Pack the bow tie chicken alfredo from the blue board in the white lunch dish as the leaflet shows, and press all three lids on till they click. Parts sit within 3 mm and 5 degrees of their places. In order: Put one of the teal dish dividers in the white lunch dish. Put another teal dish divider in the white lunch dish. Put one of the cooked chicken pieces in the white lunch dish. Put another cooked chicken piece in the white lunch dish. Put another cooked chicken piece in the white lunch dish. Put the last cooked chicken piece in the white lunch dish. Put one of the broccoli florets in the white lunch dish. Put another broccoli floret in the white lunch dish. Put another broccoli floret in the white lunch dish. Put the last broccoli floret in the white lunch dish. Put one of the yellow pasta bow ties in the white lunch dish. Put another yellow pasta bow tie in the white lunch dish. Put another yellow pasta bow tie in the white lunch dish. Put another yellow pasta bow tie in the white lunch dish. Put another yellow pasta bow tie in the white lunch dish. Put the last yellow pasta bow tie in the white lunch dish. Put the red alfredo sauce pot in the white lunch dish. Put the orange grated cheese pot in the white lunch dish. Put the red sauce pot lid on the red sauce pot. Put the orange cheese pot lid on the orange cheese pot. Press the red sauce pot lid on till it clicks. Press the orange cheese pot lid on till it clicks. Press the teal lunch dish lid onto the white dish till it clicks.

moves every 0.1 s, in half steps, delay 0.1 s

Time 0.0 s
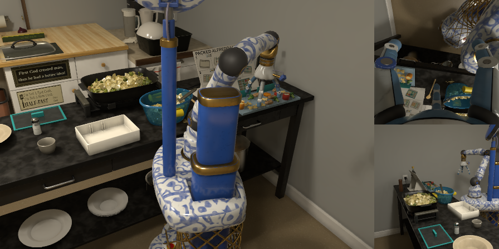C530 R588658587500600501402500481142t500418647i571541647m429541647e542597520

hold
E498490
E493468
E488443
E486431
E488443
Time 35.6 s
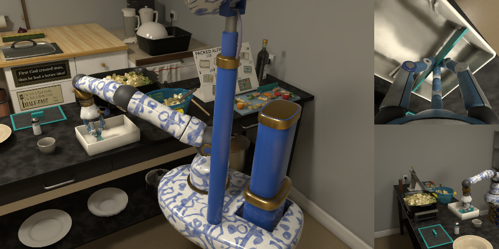C530 R402706578514599497425509435001t500489647i505505645m494504646e451634523

R500510500
R500510500
R500510500
R500510500
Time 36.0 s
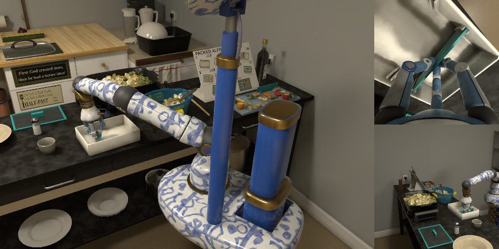C530 R402708578514599497425508435001t500489647i505505645m494504646e450635523

R500508500
R500498500
hold
hold
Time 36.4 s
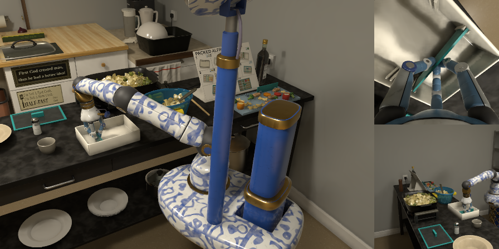C530 R402708578514599497425508435001t500489647i505505645m494504646e451635523

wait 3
Rt500505498i496496498m505497497
Rt500500499i499500500m501500500
Rt500499500i501500500m499500500
Rt500499500i501501500m499501500
Rt500498499i502501499m498501499
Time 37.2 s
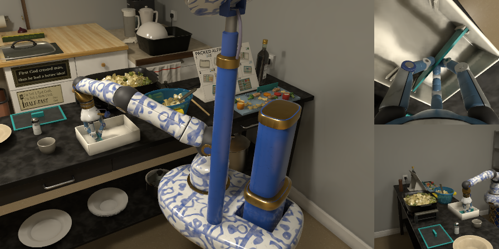C530 R402708578514599497425508435005t500487647i506506646m492504647e451635523

Rt500498499i502501499m498501499
Rt500492499i508503500m492505500
Rt500494500i509503501
Rm493504501
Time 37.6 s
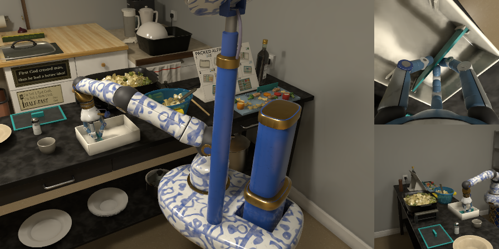C530 R402708578514599497425508435018t500481646i512509645m486508646e451635523

hold
Ri502500500
Ri501500500
hold
Ri501500501
hold
R500484500t500499500i502501500m499501500
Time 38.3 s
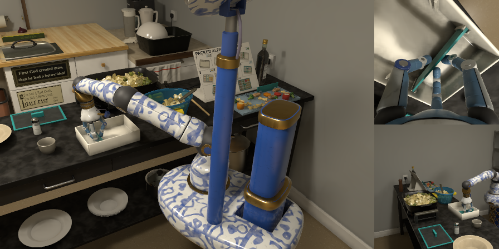C530 R402708578514599497425508435024t500480646i517510646m483510647e451635523

R502454501i501501500
R507426501499504502500
R517414501500514503500m499500500
R530412501501522506500
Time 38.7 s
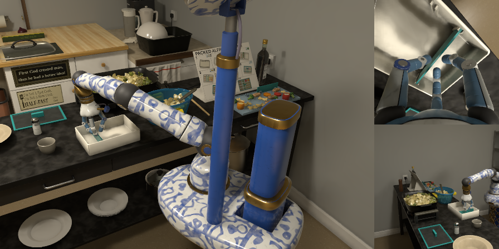C530 R403697578513599496423508436026t500479646i518511647m482511647e453628523

R541414500502530507500
R548418501504536508500e529432464
R551418500505538509500
R551420500505538507500
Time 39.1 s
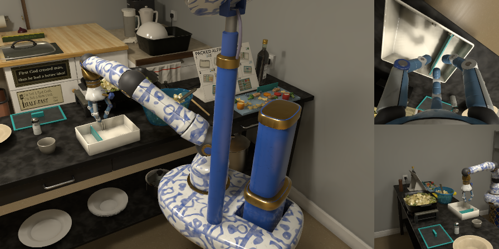C530 R412679578506600496410504456026t500479646i518511647m482510647e460613516

R550422502506534505500
R543434501505528504500
R531452500503518503500
R519472502
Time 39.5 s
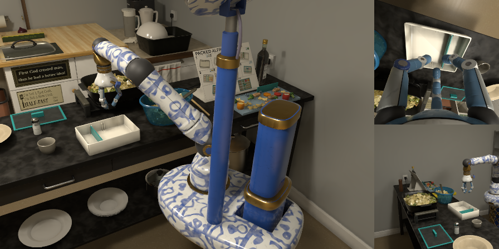C530 R421664579500600499403500478026t500479646i518511647m482510647e467603511

R507488501500502500500
hold
hold
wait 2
B500498499
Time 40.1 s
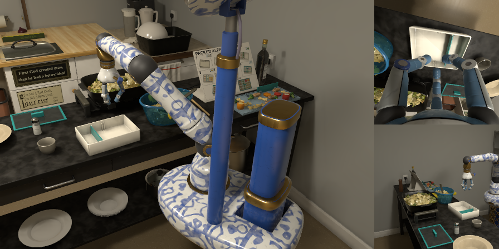C530 R423661579500600500402500480026t500479646i518511647m482510647e468602511

B501494495
B501487489
B502479483
B503472477
